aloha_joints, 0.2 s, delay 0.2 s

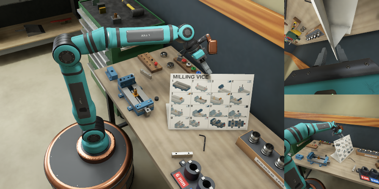R joints 18 -8 100 -35 58 13, 617 -301 1098, 32 -62 -72, 45 76 -47, 34. Camera -142 -941 1842, 36 62 -70, 87 -50 1
[0.322, -0.143, 1.750, -0.614, 1.019, 0.235, 0.31]

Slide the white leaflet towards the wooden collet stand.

[0.349, -0.120, 1.766, -0.616, 0.971, 0.235, 0.31]
